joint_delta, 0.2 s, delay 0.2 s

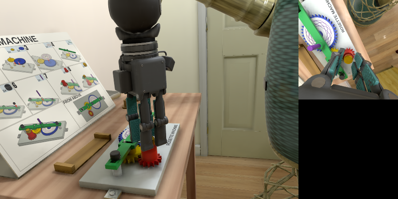R joints 120 -9 79 103 -63 -70 54, 432 349 75, 0 0 -100, -77 64 0, 32. Torso joints 439. Camera 272 726 268, 36 -89 -29, -93 -35 -8

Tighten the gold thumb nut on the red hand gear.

R444508541500449444099500
